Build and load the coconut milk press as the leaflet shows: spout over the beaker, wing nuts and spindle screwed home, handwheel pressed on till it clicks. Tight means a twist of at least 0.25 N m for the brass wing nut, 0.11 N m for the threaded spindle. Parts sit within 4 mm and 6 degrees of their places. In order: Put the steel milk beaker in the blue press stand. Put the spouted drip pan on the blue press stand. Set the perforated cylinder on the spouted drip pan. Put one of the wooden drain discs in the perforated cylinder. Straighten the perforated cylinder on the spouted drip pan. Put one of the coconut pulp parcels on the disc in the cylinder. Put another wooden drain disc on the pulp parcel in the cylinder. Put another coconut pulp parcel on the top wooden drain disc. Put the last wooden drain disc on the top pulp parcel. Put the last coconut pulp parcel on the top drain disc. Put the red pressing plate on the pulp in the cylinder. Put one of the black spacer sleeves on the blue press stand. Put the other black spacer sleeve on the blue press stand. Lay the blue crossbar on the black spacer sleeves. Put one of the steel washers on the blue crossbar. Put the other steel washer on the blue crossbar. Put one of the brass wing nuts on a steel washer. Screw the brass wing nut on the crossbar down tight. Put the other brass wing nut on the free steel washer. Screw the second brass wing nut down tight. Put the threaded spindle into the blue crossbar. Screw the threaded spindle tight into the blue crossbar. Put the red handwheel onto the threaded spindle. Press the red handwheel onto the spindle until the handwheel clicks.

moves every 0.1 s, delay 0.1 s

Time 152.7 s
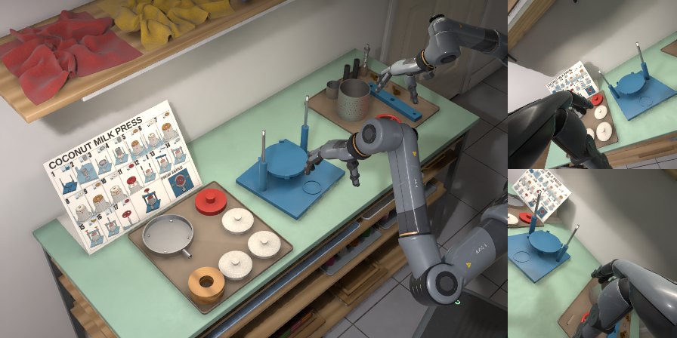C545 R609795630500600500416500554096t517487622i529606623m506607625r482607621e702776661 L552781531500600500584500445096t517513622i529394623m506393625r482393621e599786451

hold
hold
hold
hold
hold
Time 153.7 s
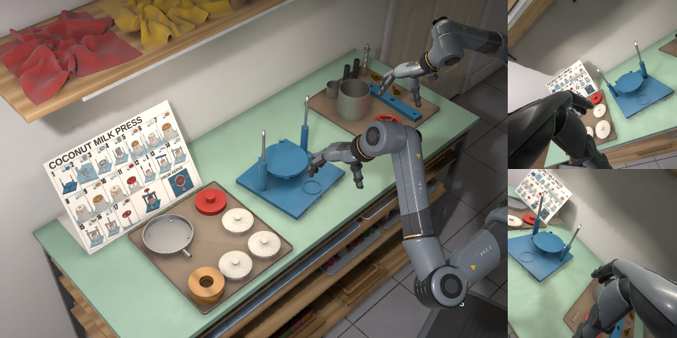C545 R609796628498600493416502554096t517487622i529606623m506607625r482607621e704778660 L551782531501600500584499445096t517513622i529394623m506393625r482393621e600786450

R498503483484500506500e511505501
R497502480481501507500e512508501
R497499477476502508500e512511500
R498494475471504509500e517512500
R498489474467506509500e519512500
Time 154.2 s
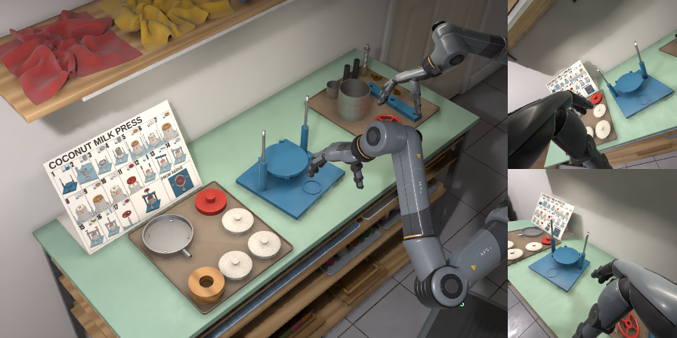C545 R607796617486591461417510554096t517487622i529606623m506607625r482607621e709781660 L552782531501600500584499445096t517513622i529394623m506393625r482393621e600786450

R499482476464507509500e520512499
R499476479459509509500e522514498
R499468487455511509500e525513497
R499461496451514508500e527512496
R500456507447516507500e528512495
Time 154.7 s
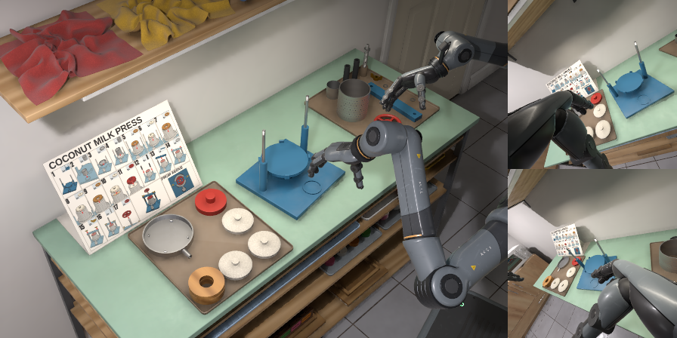C545 R605778605460530413423541550096t517487622i529606623m506607625r482607621e722788659 L551782531501600500584499445096t517513622i529394623m506393625r482393621e600786450

R501453520444517506500e529511494
R502454535440519505500e530509493
R505457548437520504500e529509491
R509465560433520502500e529509490
R513476569429519502500e527509489
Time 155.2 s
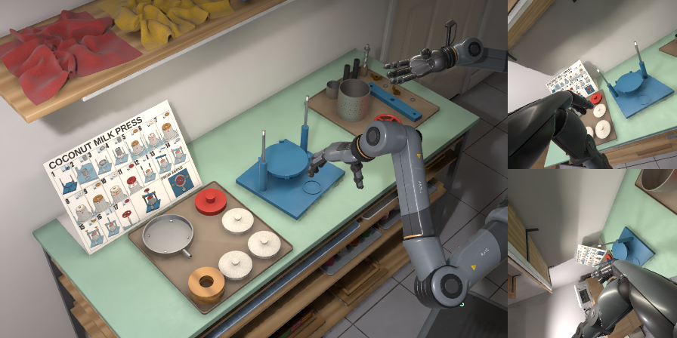C545 R606754623436448443430570515096t517487622i529606623m506607625r482607621e735792656 L552782531501600500584499445096t517513622i529394623m506393625r482393621e600786450

R517491575426519502500
R521506574425518501500
R524519568425517502500
R525530557427516503500
R525537546429515504500
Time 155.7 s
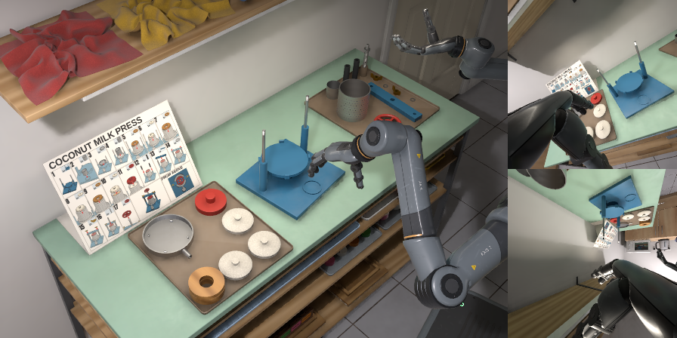C545 R618757667438453563421535449096t517487622i529606623m506607625r482607621e751794649 L552782531501600500584499445096t517513622i529394623m506393625r482393621e600786450

R524539534434515504500
R524539525438515504500
R524537517442516504500e509502495
R525534511446517504500e507499496
R525530507451518503500e507497497
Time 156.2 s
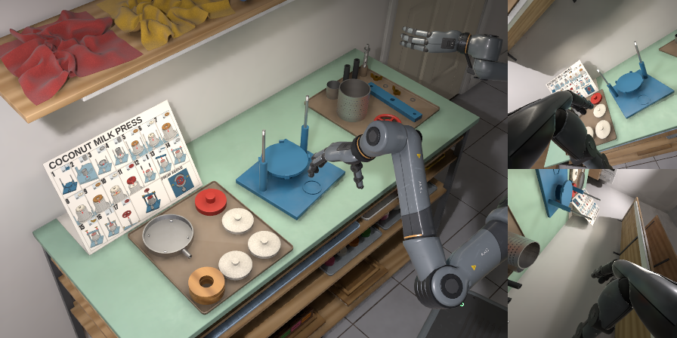C545 R632781681462542583408475470096t517487622i529606623m506607625r482607621e756795646 L552782531501600500584499445096t517513622i529394623m506393625r482393621e600786450

R524525503456518502500e506496498
R524520501460518501500e504494499
R523517499464518500500e504495499
R523513497469517499500e504495499
R522510496472515498500e504494499
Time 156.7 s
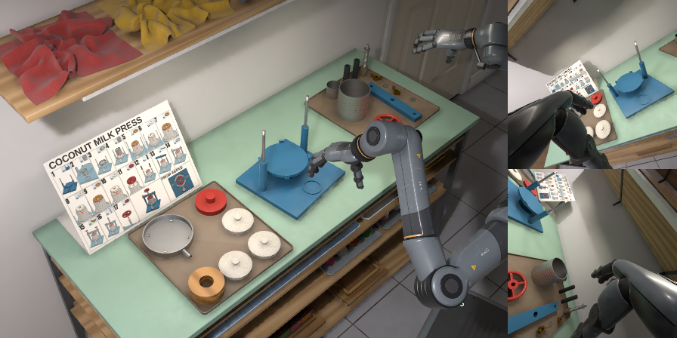C545 R644793680480586547407469519096t517487622i529606623m506607625r482607621e758793645 L552782531501600500584499445096t517513622i529394623m506393625r482393621e600786450

R520507496476514498500e504495499
R517504495480512498500e502494500
R515503495483511497500e501495501
R513502495486509497500e503496500
R510501496490506498500e501496500
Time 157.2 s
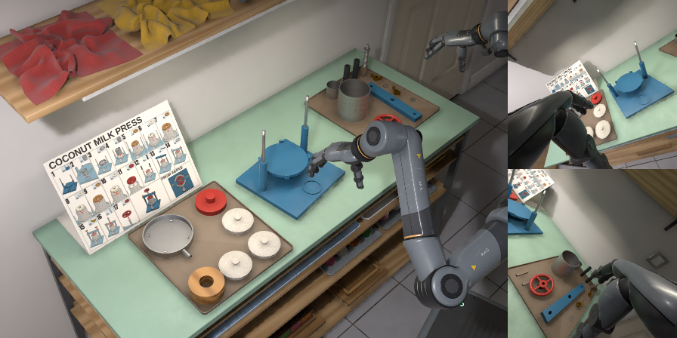C545 R655796676491599511415487551096t517487622i529606623m506607625r482607621e760791644 L552782531501600500584499445096t517513622i529394623m506393625r482393621e600786450

R507500497493504499500e500498500
R503500498496502499500e501500500
R501500499
hold
hold
R488506502500495500500 L498507489504500506500
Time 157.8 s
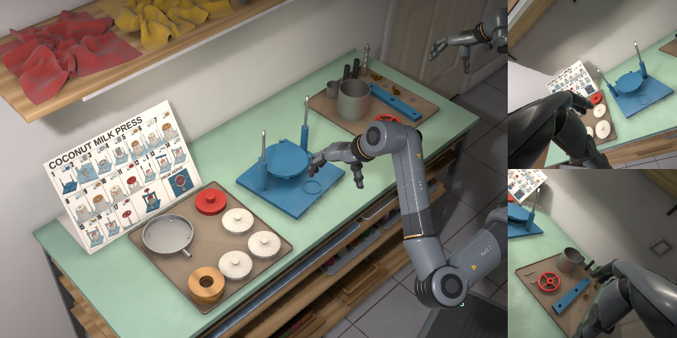C545 R657797675493600505417492555096t517487622i529606623m506607625r482607621e761791644 L552782531500600500584499445096t517513622i529394623m506393625r482393621e600786450

R476514505500490500500 L495513477508501511500
R467518506500486499500 L493517469510501514500
R464520506500484499500 L492517468509500515500
R463521508500484499500 L493516472508499513500
R463522509500484500500 L495513478507500511500
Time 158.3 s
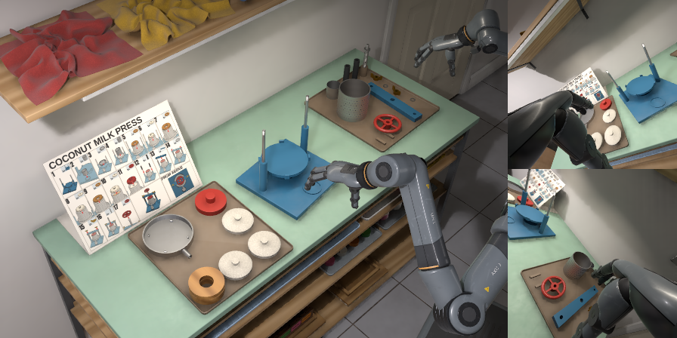C545 R645804677494600503408494538096t517487622i529606623m506607625r482607621e754784650 L548788520481597513581523446096t517513622i529394623m506393625r482393621e614804443

R463522509500484500500 L497508487504500507500
R464521507500484500500 L499503495
R469517505500487500500
R476514503500490500500
R488507501
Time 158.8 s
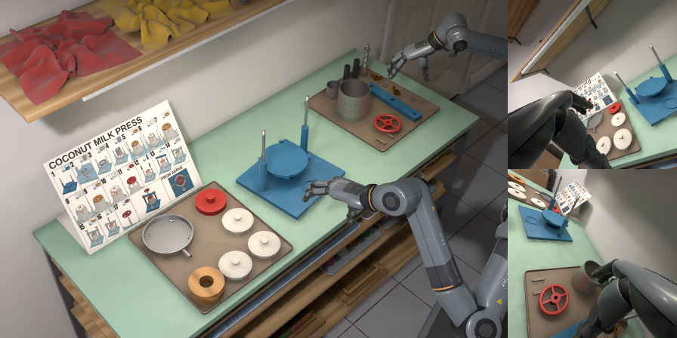C545 R625815681496600500401496509096t517487622i529606623m506607625r482607621e734788657 L546791514471594519578535448096t517513622i529394623m506393625r482393621e624814443

R496502500500498501500
hold
hold
B501500500
B509500500
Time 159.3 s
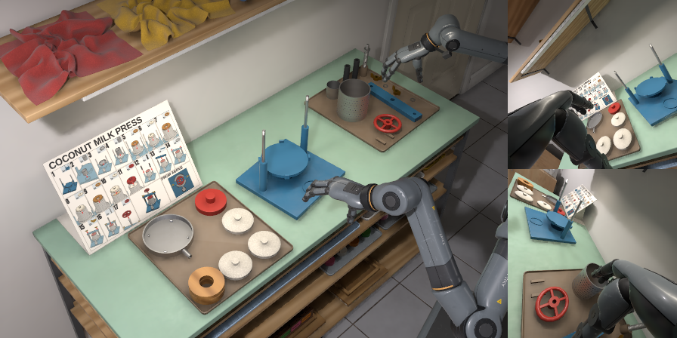C545 R623817681495600500400495506096t517487622i529606623m506607625r482607621e733789657 L547791514471594519578535448096t517513622i529394623m506393625r482393621e624814443

B523500500
B538500500
R496504503500500499500 B549500500
B555500500
B555500501
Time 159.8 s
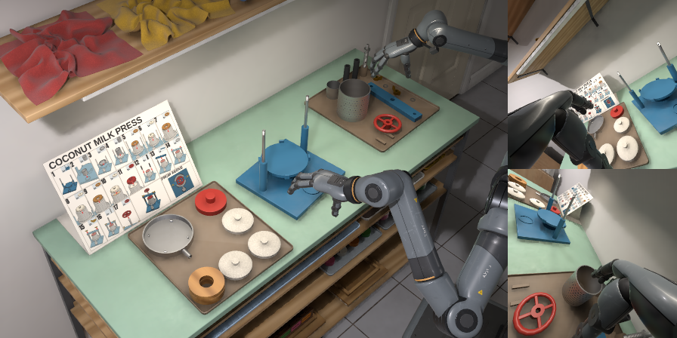C545 R608817691496600500400495506096t517487622i529606623m506607625r482607621e716789668 L532791524471594519578535448096t517513622i529394623m506393625r482393621e607814454

B550500501
B539500501
B524500500
hold
hold
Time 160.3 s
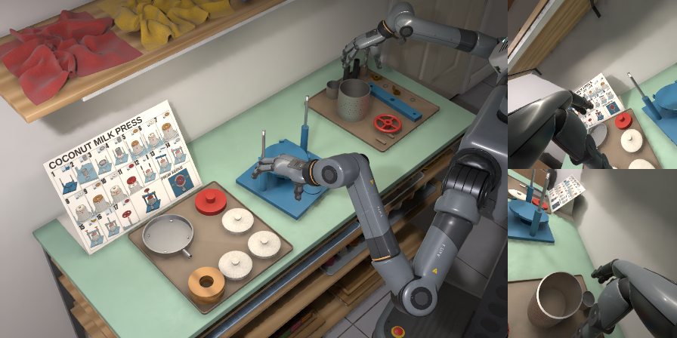C545 R590817703496600500400496506096t517487622i529606623m506607625r482607621e701789678 L514792536472594519579534448096t517513622i529394623m506393625r482393621e593814463

hold
hold
hold
hold
hold
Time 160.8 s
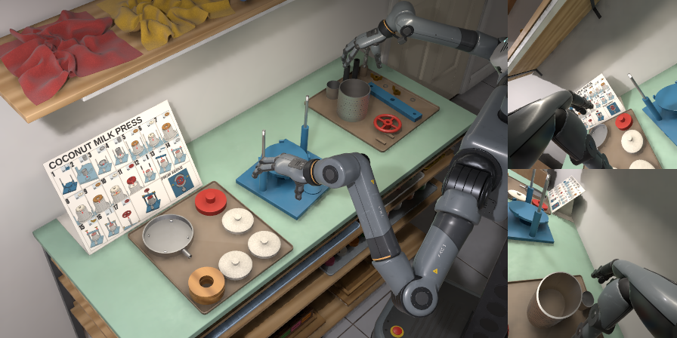C545 R591817702496600500400496506096t517487622i529606623m506607625r482607621e701789678 L515791535471594519578534448096t517513622i529394623m506393625r482393621e593814463

hold
R500499500
hold
R500501500
Rr500497501
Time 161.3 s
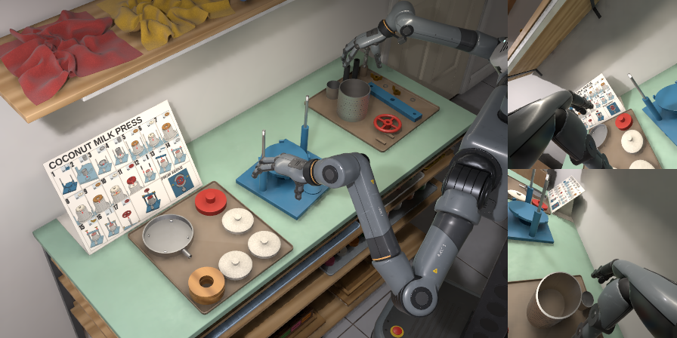C545 R591817702496600500400496506096t517487622i529606623m506607625r482607621e701789678 L515791535471594519578535448096t517513622i529394623m506393625r482393621e593814463

Rr502477499
R500499500r505443481
Rr505439456
Rr503460450
hold
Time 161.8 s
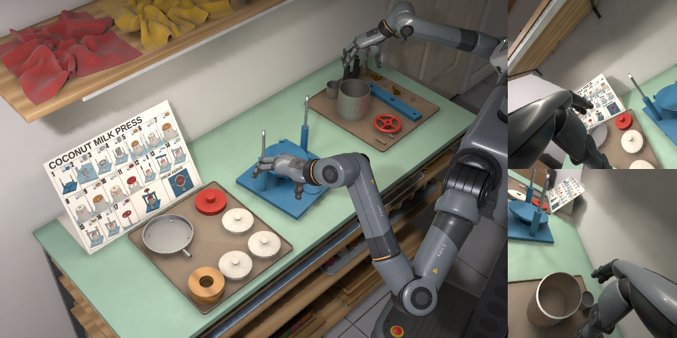C545 R591817702496600500400496506096t517487622i529606623m506607625r487545592e701789678 L515791535471594519578535448096t517513622i529394623m506393625r482393621e593814463

Rr500498488
Rr500500494
R497503502500498500500t500504501i500497501m500496500
R489511507500492499500t500509502i499491501m500491500
R482518513500487499500t500511501i499489501m500488500
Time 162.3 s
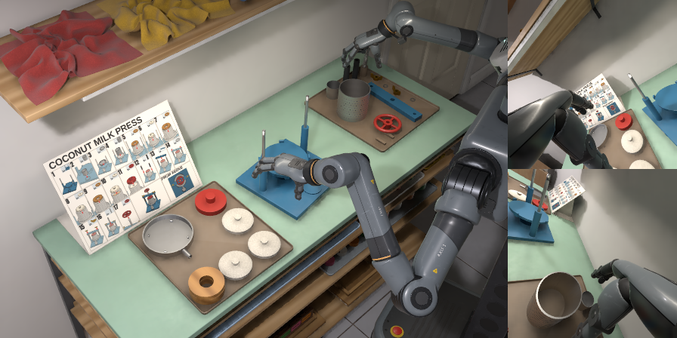C545 R591817702496600500400496505096t517488622i529606624m506606625r487540568e701789678 L515791535471594519578535448096t517513622i529394623m506393625r482393621e593814463

R477522516500484499500t500509501i499488500m500488500
R475524516500483498500i500496500m500495500
R475524516501482498500t500505500i500496500m500495500
R476524516501483499500
R477525515501484499500t500501500i500499500m500499500
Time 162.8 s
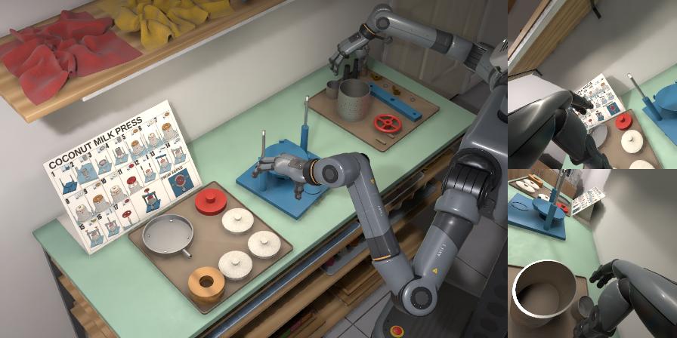C545 R578830711499600499404499473074t517501624i528591625m506592625r487540567e675794678 L515791535471594519578535448096t517513622i529394623m506393625r482393621e593814463

R480526513501485499500t500511500i500493500m500494499r500500498
R487524508501490499500t500501500i500499500m500499500r500501500
R495520504501496500500
R500511502r500500501
hold
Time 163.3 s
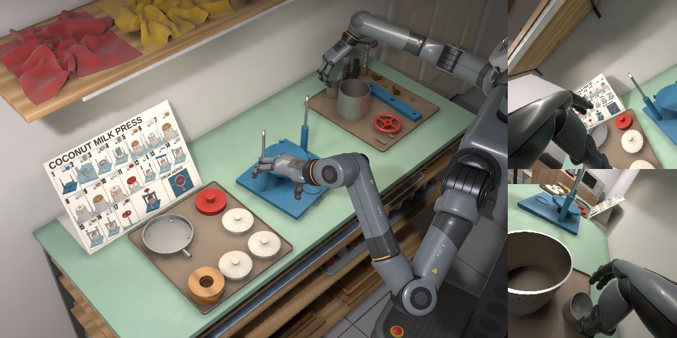C545 R570841716500600499411500455067t517506624i527588625m506589624r487541566e659793675 L515791535471594519578534448096t517513622i529394623m506393625r482393621e593814463

hold
hold
hold
hold
hold
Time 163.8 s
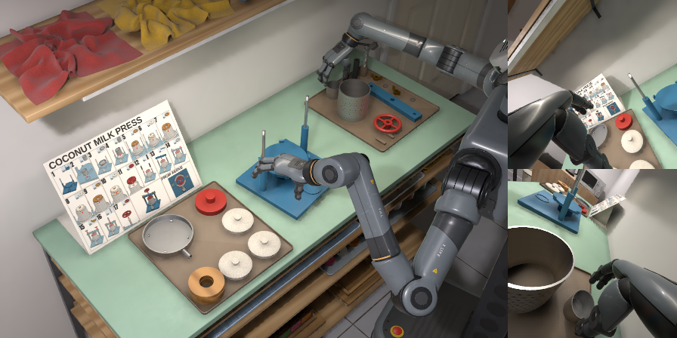C545 R571842716500600500410500456069t517504624i527589625m506590625r487540567e660793674 L515791535471594519578535448096t517513622i529394623m506393625r482393621e593814463

R499509500
R498517499
R499518498
R500515499500499500500
R500513500
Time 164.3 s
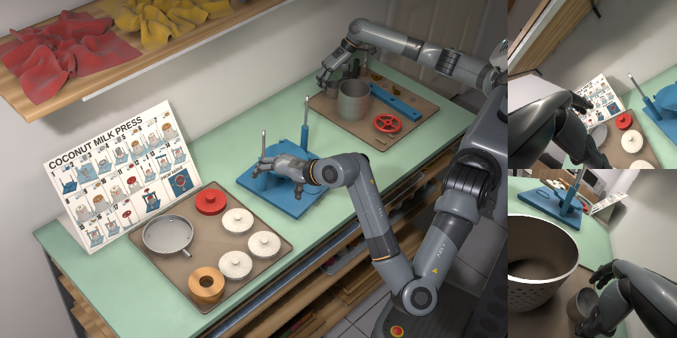C545 R570849716500600500411500455069t517504624i527589625m506590625r487540567e658796673 L515791535471594519578535448096t517513622i529394623m506393625r482393621e593814463

R499512500
R500507500
hold
R501500500
hold
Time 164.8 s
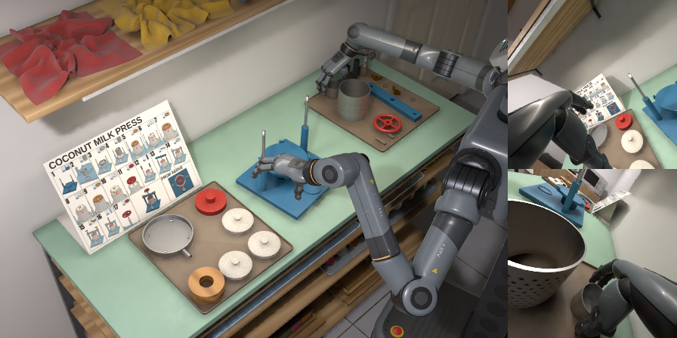C545 R570852716500600500411500455069t517504624i527589625m506590625r487540567e657796672 L515791535471594519578535448096t517513622i529394623m506393625r482393621e593814463

Rt500505500i500495500m500495500
hold
Rm500495500
Rt500504500i500495500m500495500
Rt500504500i500495500m500495500
Rt500504500i500495500m500495500
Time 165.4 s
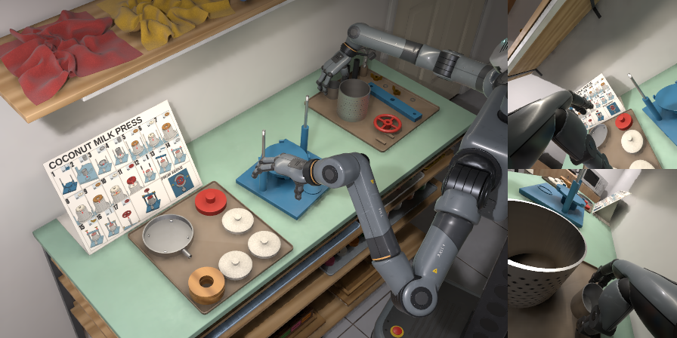C545 R570852716500600500411500455057t517509624i527583625m506583625r487540567e657796672 L515791535471594519578535448096t517513622i529394623m506393625r482393621e593814463

Rt500504500i500495500m500495500
Rt500504500i500495500m500495500
Rt500504500i500495500m500495500
Rt500499500i500499500m500495500
Rt500502500i500499500m500499500
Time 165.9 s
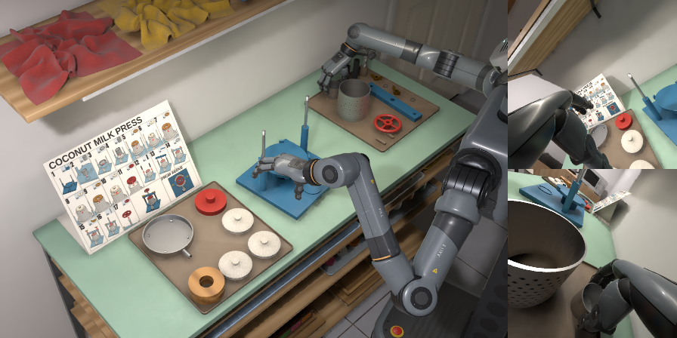C545 R570852716500600500411500455048t517512624i526577625m506575625r487540567e657796672 L515791535471594519578535448096t517513622i529394623m506393625r482393621e593814463

Rt500508499i500497499m500498499r500500498
Rt500514498i500494499m500496498r500500497
Rt501514498m500495498
Rt501514498i499492499m500493498r500500497
Rr500500497
hold
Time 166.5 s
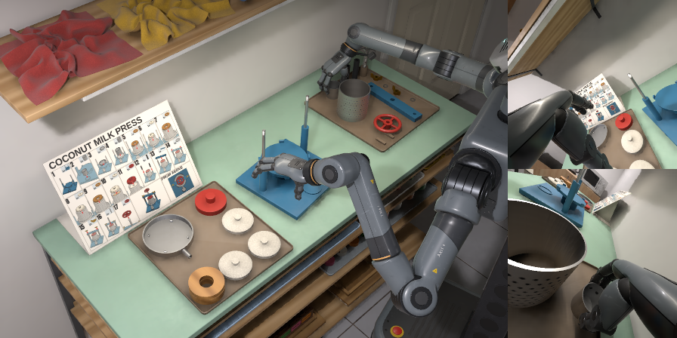C545 R570852716500600500411500455045t517515623i526577625m506576624r487540563e657796672 L515791535471594519578535448096t517513622i529394623m506393625r482393621e593814463

Rr500500497
hold
R500497500
R500494500m500493499r500501497
R500487500
R500481500
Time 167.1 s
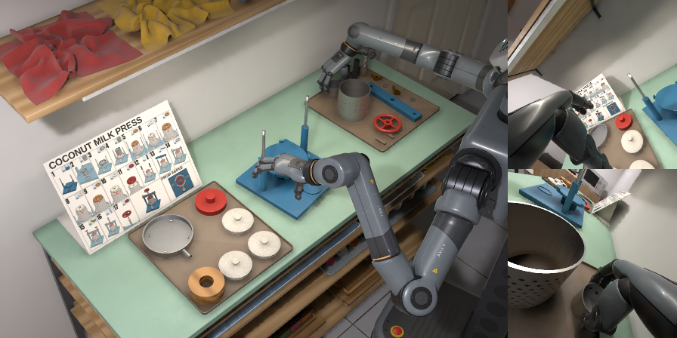C545 R570851716500600500411500455045t517515623i526576625m506575624r487541559e657796673 L515791535471594519578535448096t517513622i529394623m506393625r482393621e593814463

R500472500
R500463499r500502499
R500455499
R500449497e504479508
R500448488
